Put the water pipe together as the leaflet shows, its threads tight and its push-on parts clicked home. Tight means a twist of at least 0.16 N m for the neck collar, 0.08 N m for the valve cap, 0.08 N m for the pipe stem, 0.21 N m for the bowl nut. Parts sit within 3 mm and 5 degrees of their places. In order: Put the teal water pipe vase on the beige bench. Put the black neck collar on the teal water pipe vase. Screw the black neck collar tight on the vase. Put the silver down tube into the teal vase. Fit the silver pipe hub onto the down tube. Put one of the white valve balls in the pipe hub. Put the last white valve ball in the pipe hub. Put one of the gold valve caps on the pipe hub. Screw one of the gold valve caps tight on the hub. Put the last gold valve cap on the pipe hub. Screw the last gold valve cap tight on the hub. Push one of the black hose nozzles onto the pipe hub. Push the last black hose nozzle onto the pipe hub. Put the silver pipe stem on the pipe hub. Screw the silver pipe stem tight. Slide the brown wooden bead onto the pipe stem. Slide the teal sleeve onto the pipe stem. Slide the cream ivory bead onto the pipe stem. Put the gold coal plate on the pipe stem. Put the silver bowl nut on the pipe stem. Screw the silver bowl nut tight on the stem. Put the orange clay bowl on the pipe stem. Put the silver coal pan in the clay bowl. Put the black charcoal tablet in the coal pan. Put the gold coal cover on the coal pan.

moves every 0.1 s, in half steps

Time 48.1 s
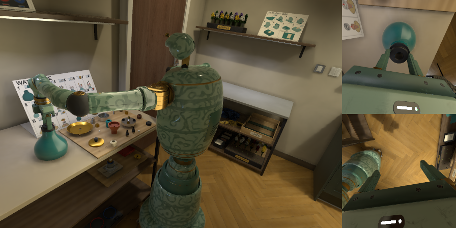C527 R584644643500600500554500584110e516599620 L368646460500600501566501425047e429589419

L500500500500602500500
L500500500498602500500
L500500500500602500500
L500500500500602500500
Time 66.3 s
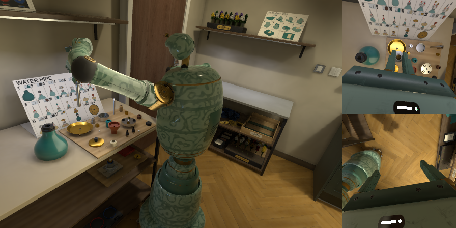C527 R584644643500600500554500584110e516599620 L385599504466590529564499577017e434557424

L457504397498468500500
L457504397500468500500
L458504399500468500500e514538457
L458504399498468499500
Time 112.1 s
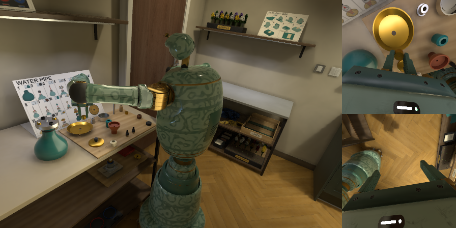C527 R584644643500600500554500584110e516599620 L391653507500600502592499539025e421586441

L471450443500462498500e512468460
L471450443500464498500
L471450443498464500500
L473450443498464500500
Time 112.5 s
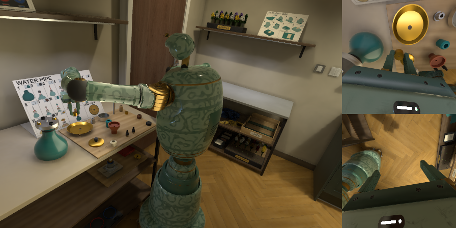C527 R584644643500600500554500584110e516599620 L385642495500600501577499564025e423580432

L473450443500464500500
L471452441500464500500
L471452443498464500500
L471452443498464499500
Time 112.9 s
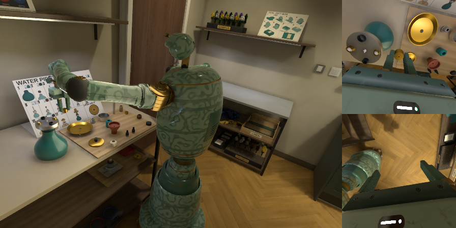C527 R584644643500600500554500584110e516599620 L378631482500600502556499583025e426577426

L471452441500464498500
L470458439500464500500
L469472436498462500500
L468490432498462500500
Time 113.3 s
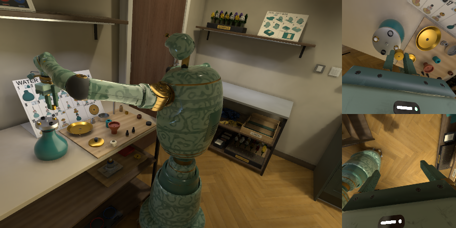C527 R584644643500600500554500584110e516599620 L371623468501600501531499595025e428574423

L467508436500464500500
L471520441500466500500
L476524453499468502500
L483524465499472502500
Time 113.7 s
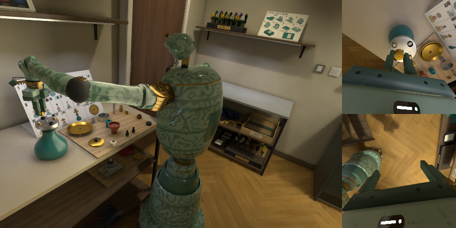C527 R584644643500600500554500584110e516599620 L365626456500600501504499600025e429576421

L491524480500482500500
L498522490
L499514496
hold
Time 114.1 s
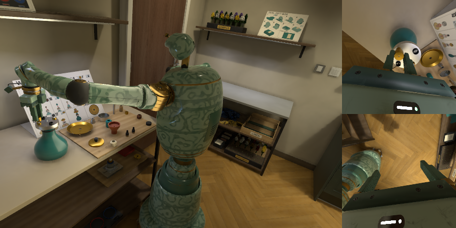C527 R584644643500600500554500584110e516599620 L363631453500600501496499600025e429578421

hold
hold
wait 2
L502502501499500502500
L502508501
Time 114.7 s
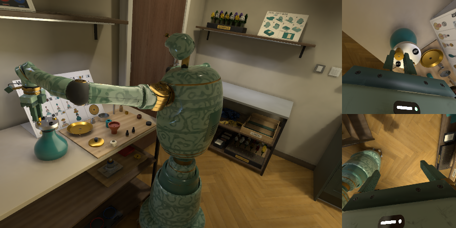C527 R584644643500600500554500584110e516599620 L363631453500600501497499600025e429578420

L502510500
L500510498
L500510500
L502508500
